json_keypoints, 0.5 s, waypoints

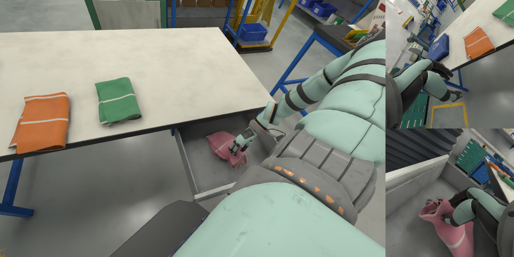R 172 -436 733, -19 8 -98, 43 90 -1, 15, tips 12 26 104, 17 55 105, 3 54 105. L 430 239 1003, 0 0 -100, -100 0 0, 40, tips 13 -13 104, 18 -65 105, 3 -66 105. Base. Head -43 49. Camera 140 -54 1307, 34 -45 -83, -67 -73 12
{"right": {"points": [195.4, -446.2, 850.3, 164.9, -451.9, 733.1, 180.0, -420.2, 732.9], "thumb": [12.4, 26.5, 103.6], "index": [17.4, 54.7, 105.0], "middle": [3.4, 53.7, 104.9]}, "left": {"points": [430.6, 238.9, 1122.7, 400.5, 238.7, 1002.7, 460.4, 238.6, 1002.7], "thumb": [12.7, -12.9, 104.3], "index": [17.5, -65.2, 105.0], "middle": [3.4, -65.7, 105.1]}, "base": [0.0, 0.0, 0.000], "head": [-0.751, 0.851]}

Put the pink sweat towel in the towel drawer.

{"right": {"points": [229.4, -481.6, 931.3, 186.4, -466.5, 819.8, 197.4, -448.9, 819.9], "thumb": [14.6, 44.1, 97.6], "index": [17.1, 41.8, 101.5], "middle": [3.5, 46.0, 103.0]}, "left": {"points": [430.6, 238.9, 1122.5, 400.5, 238.7, 1002.6, 460.5, 238.5, 1002.5], "thumb": [13.1, -12.5, 104.7], "index": [17.8, -66.1, 105.6], "middle": [3.5, -66.0, 104.8]}, "head": [-0.749, 0.851]}
